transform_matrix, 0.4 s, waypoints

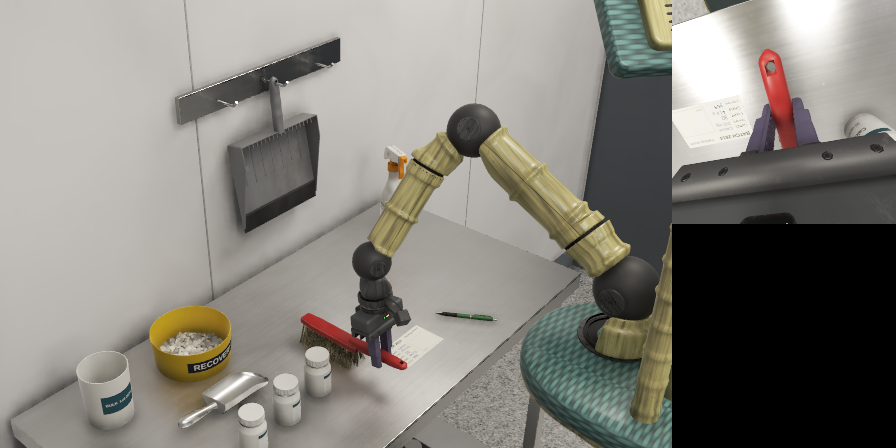R 463 171 58, -14 0 -99, 1 100 0, 22. Camera -372 1250 1181, 57 -64 -51, -75 -66 -1
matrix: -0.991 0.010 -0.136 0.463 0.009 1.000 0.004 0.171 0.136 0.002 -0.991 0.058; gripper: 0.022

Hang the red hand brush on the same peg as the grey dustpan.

matrix: -0.982 0.010 -0.186 0.467 0.009 1.000 0.004 0.171 0.186 0.002 -0.983 0.070; gripper: 0.000
